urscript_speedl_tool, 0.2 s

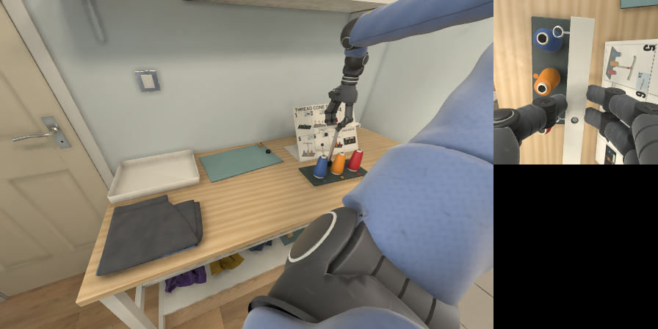R 410 306 786, -1 100 2, -29 -2 96, 18, tips 0 -21 176, 15 20 178, -15 20 178. Base. Head -52 33. Camera 1325, 0 55 83, 100 0 0

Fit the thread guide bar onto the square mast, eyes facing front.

speedl(in_tool([-0.001, -0.002, 0.026, 0.00, 0.00, 0.00]), a=5)
rq_move(250)
set_thumb([0.000, 0.000, 0.000])
set_index([0.000, 0.000, 0.000])
set_middle([0.000, 0.000, 0.000])
set_base([0.000, 0.000, 0.00])
set_head([0.00, 0.00])
